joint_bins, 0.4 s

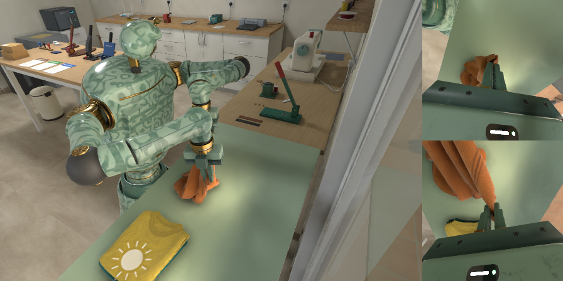R joints 115 38 -92 105 -121 110 -79, 529 -157 939, 10 1 -100, 93 35 10, 8. L joints 113 20 -85 120 134 -115 68, 406 33 942, 9 -1 -100, 94 34 8, 3. Torso joints 204. Base. Camera 836 -614 1492, -43 68 -59, 86 51 -4

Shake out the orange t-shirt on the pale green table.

128 128 128 128 128 128 128 19 128 128 128 128 129 128 128 3 128 128 128 128
